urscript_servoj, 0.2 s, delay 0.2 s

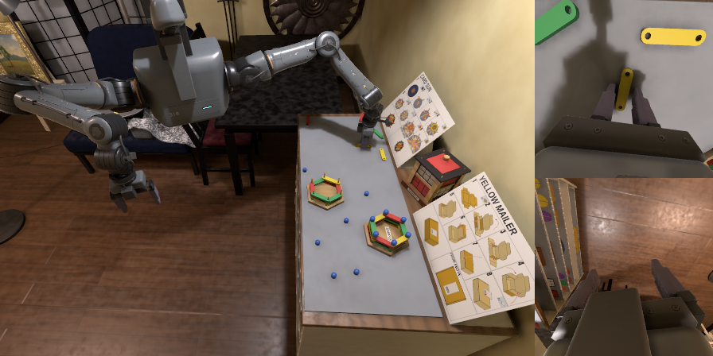R joints 132 38 -122 110 -75 29 156, 463 -223 278, 0 0 -100, 0 -100 0, 94. L joints 2 105 -56 74 -40 27 -39, 202 775 29, 0 0 -100, 88 -48 0, 32. Torso joints 523. Base. Camera 1121 44 1011, -65 16 -75, 28 96 -4
servoj([2.3058, 0.6593, -2.1360, 1.9160, -1.3097, 0.5023, 2.7304]) # right
rq_move(0) # right
servoj([0.0413, 1.8266, -0.9839, 1.2983, -0.6912, 0.4676, -0.6883]) # left
rq_move(169) # left
set_torso([0.523])
set_base([0.000, 0.000, 0.0000])

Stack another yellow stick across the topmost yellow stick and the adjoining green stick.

servoj([0.0362, 1.8103, -0.9811, 1.2889, -0.6872, 0.4584, -0.6907]) # left
rq_move(255) # left
set_base([0.000, 0.000, -0.0003])
